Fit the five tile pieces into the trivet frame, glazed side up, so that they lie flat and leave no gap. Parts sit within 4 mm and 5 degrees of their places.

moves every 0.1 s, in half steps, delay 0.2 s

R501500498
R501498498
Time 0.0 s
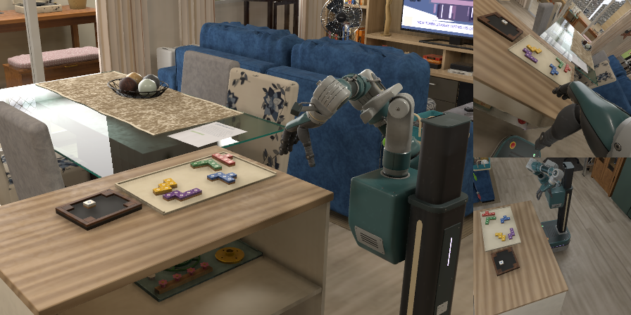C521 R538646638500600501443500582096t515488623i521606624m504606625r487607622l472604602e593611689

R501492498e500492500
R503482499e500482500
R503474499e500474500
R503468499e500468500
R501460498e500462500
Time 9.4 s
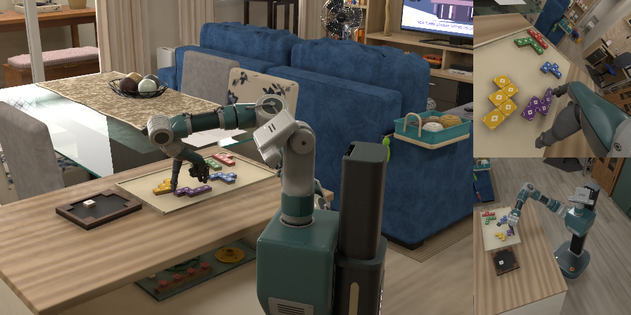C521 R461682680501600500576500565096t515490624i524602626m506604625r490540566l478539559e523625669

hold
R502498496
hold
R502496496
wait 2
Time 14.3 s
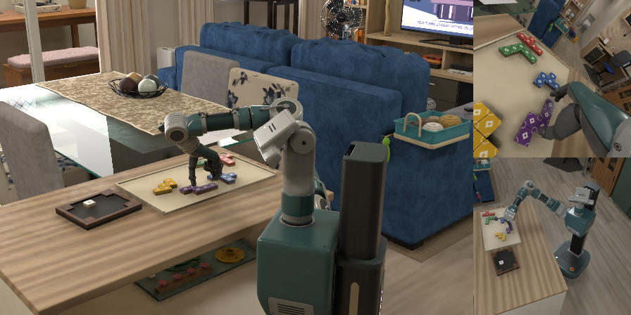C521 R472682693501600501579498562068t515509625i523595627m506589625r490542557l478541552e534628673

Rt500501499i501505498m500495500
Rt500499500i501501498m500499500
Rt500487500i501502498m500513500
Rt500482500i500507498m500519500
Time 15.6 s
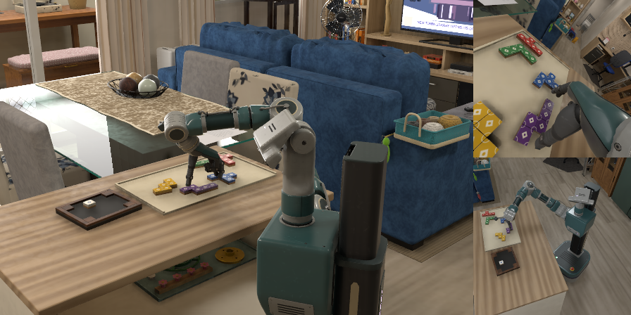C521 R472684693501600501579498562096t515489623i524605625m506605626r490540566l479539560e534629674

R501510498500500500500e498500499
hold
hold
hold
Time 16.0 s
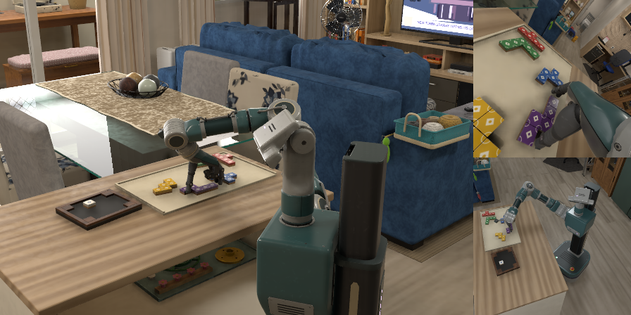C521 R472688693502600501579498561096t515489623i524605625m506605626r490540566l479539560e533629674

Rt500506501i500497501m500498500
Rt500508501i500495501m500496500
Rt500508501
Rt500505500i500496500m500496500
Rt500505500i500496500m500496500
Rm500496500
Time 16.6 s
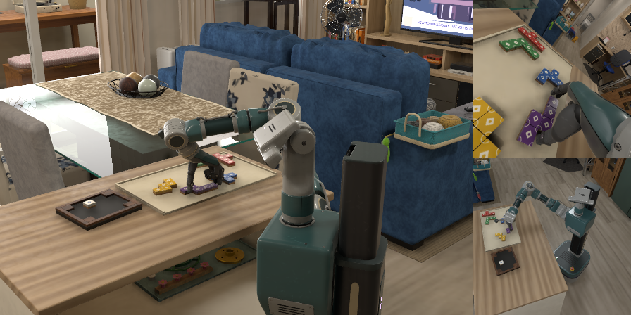C521 R472688693502600501579498561088t516497625i524600626m506601626r490540566l479539560e533629674

Rt499505500i500496500m500496500
Rt499505500i500501500m500496500
Rt499500500m500496500
Rt500502500i500499500m501500500
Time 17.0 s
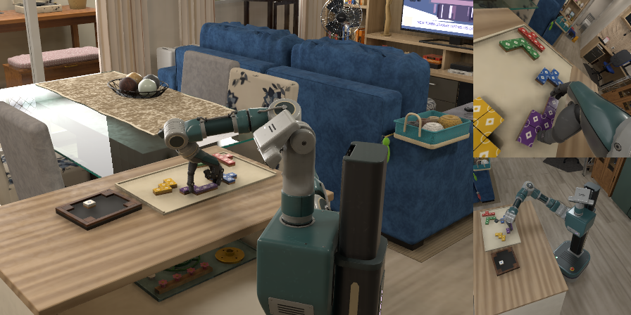C521 R472688693502600501579498561081t515501624i524597626m506597626r490540566l479539560e533629674

Rt501507501i500496501m500497500r500500499l500500499
Rt501513501i499494501m500495500r500500497l500500497
Rt501513501i499494501m500494500l501500497
Rr500500497
R502494496r500500497l501501497
R502486496
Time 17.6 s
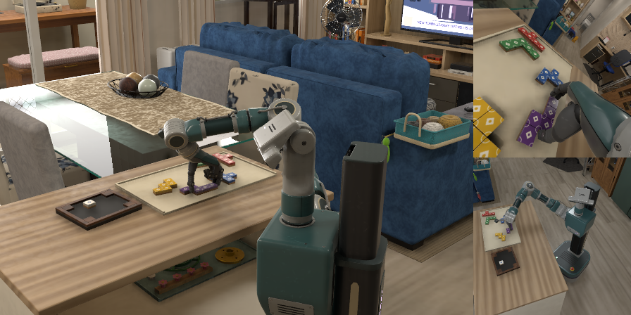C521 R472688693502600501579498561079t515503625i524596626m506596626r490540563l479539557e533629674

R501474498r500500497
R501468498t500509500i500496500m500496500r500500497l500500498
R499478497t500507499i500496499m500496499l500500498
Rt500506499i500495500m500495500r500501497l500500498
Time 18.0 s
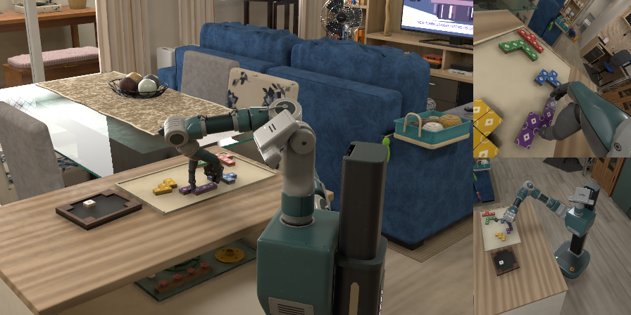C521 R472684693501600501579498561064t516512625i523591627m506591626r490540560l479540554e534628673

R501498498t499499499i501501499r500500507l500499506
Rt499502500i501498500m500495501l500499507
Rt499491500i500498499m500498500r499502506
Rt500487500i500502500m500505500r499500502l500500502
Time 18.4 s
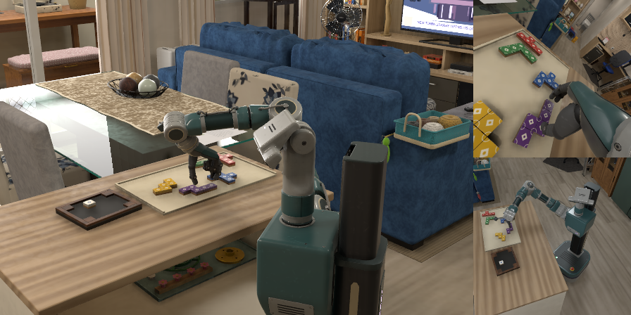C521 R472683693502600501579498561056t515516624i524588626m506587625r491540561l479539555e534628673

Rt500481500i500509500m500512500r500500501
Rt500481500i500515500m500516500
Rt500485499i500513499m500515500
Ri500508499
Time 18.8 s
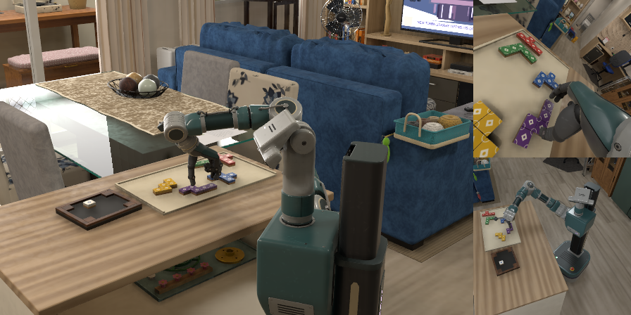C521 R472683693502600501579498561077t515501625i524593626m506593626r490540566l479539559e534628673

hold
hold
hold
hold
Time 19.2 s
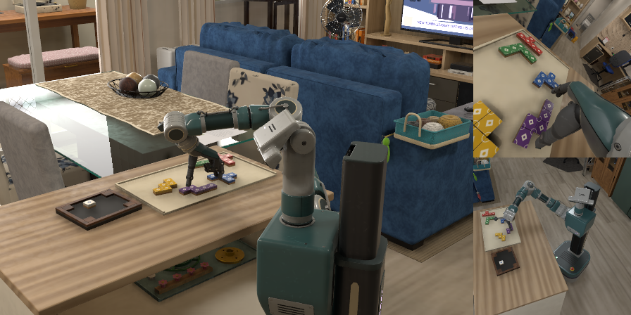C521 R472683693502600501579498561096t515490624i524604625m506605626r490540566l479539559e534628673

R498512495
R496526491501498503500
R498528492
R500520496
R502510496
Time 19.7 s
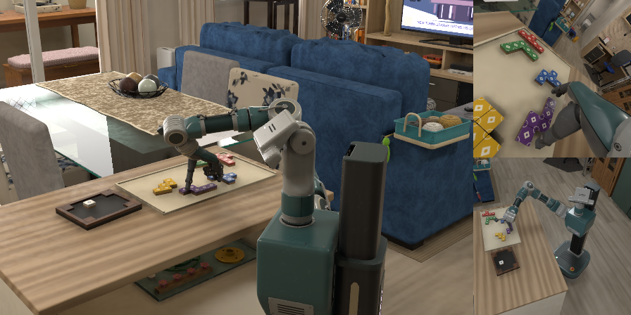C521 R471687692500600501578499562096t515490624i524604625m506605626r490540566l479539559e533629674

hold
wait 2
Rt500507501i500493501m500496500
hold
Rt500506500
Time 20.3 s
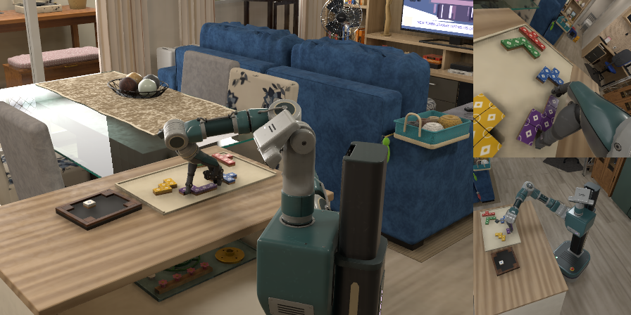C521 R472688692500600501578499562096t515490624i524604625m506605626r490540566l479539559e533630674

Rt500504500i500496500m500496500
Rt500504500m500496500
Rt500505500i500497500m500496500
Rt500505500i500499500m500496500
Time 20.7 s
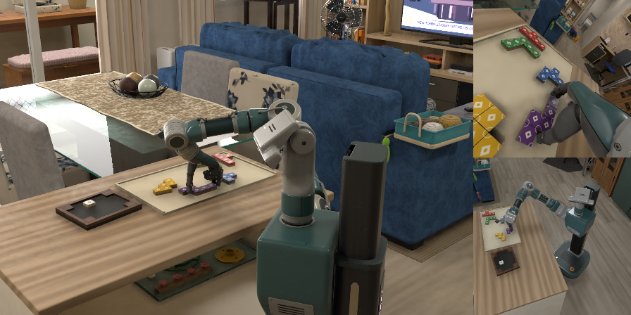C521 R472688692500600501578499562085t515498624i524596626m506600626r490540566l479539559e534630674

Rt500499500i500501500m500496500
Rt500499500m500496500
Rt500504501i500499500m500500499
Rt500510501i500497501m500499500r500500499l500500499
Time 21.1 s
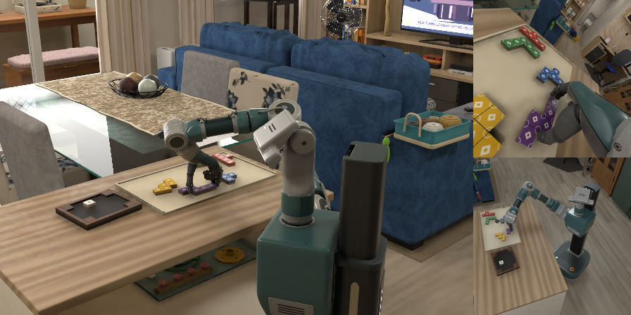C521 R472688692500600501578499562082t515498624i524596626m506595626r490540566l479539559e533630674

Rt500514501i499495501m500496500r500500497l501500497
Rt500513500i499494500m500494500
R501496498i499493500m500493500r500500497
R501490498r500500497l501500497
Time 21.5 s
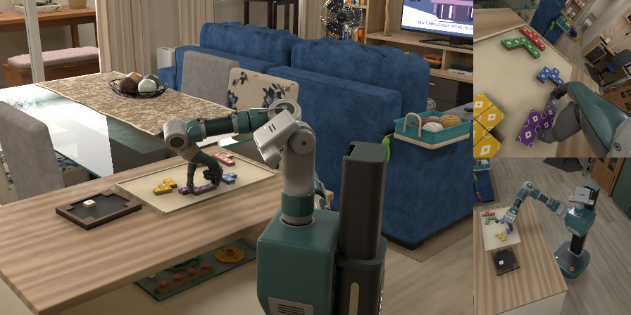C521 R472688692500600501578499562079t515502625i524596626m506596625r491540564l479539557e533630674

R501480498i500494501
R501468498r500500497
R501470498r499500497l500500498e499486493
hold
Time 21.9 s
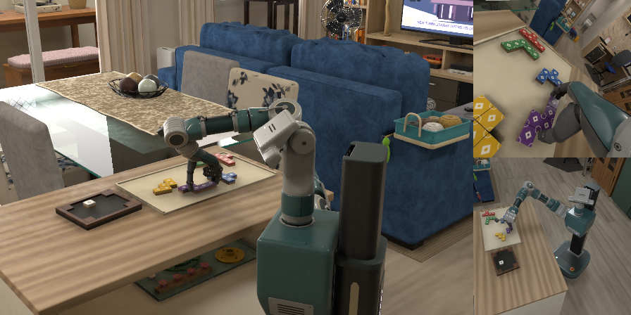C521 R472685692500600501578499562079t515502624i524595625m506596625r491540561l480539554e534629674

R501494498
R501498498r500501498l500501499
R502498496500500500500
R494490494500496500500
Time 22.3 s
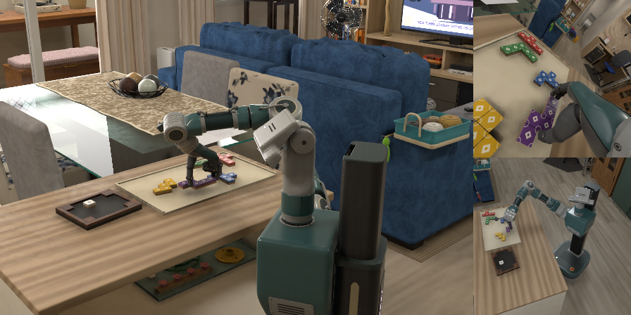C521 R472683692501600501579499562079t515502624i524595626m506596625r490540558l479539553e534627673

R481472492500486500500r500501499l500501499
R460462486500470500500
R436462480502452501500
R420470476501438503500r500502499l500501499
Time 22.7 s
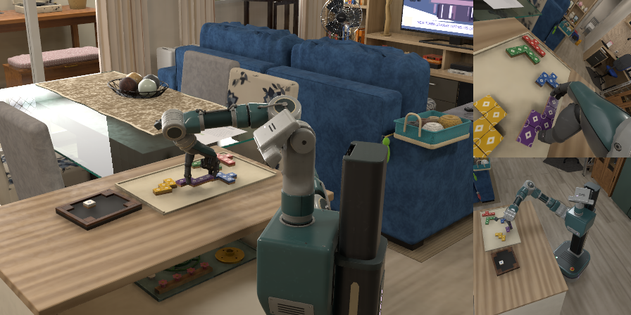C521 R467678691501600501571499570079t515502624i524595626m506596625r490541557l478541552e532625671

R415478473499434502500e470486484
R417484474499434502500e471494487
R417486474501434503500e470512500
R416492475501434503500e472520506
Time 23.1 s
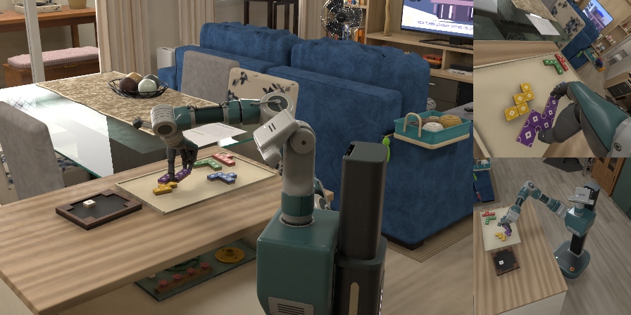C521 R450674686501600500533500594079t515502624i524595626m506596625r490543556l478542551e525622668

R414496475499434502500e470524509
R414498475499434502500e468530510
R416502475501436503500
R416508475501436503500
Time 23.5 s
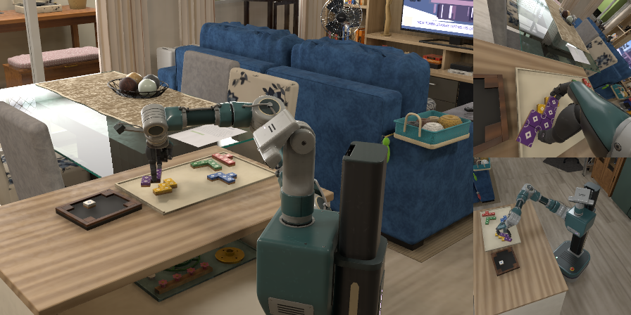C521 R431673681501600499486501599079t515502624i524595626m506596625r490543556l478542551e518627669

R415512473499434502500
R423518475499440502500
R438522481501452503500
R459524487501468503500e481516501
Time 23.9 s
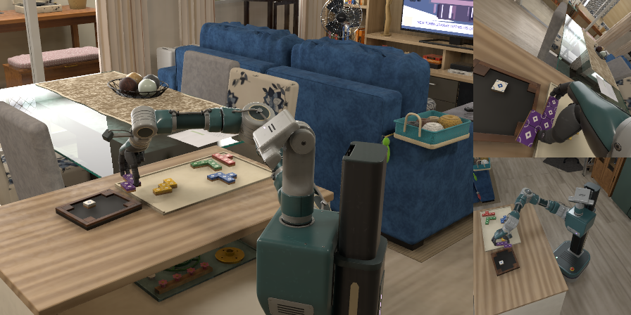C521 R414676676502600499443502582079t515502624i524595626m506596625r490543556l478542551e511632669

R477524492499482502500
R491516495499492502500
R499508497
R501500498
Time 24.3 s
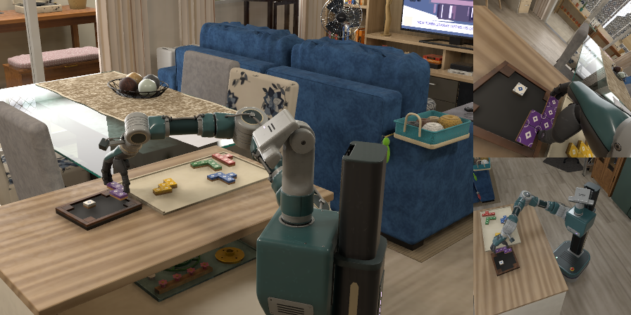C521 R407681674502600499431502572079t515502624i524595626m506596625r490543556l478542551e508634669

hold
hold
R500514496
R499526493500498500500
R501526494
